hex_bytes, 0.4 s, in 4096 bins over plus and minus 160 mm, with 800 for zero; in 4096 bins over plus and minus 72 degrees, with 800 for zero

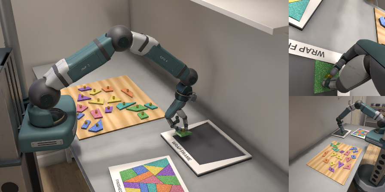R 114 933 1461, 32 94 -12, -95 32 -3, 5, tips 20 21 125, 19 42 117, 5 40 64. Base. Camera 985, -2 46 89, 100 4 0

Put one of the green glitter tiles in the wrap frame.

8097FF80E7F97F57F1FFF800800800800800800800800800800800800
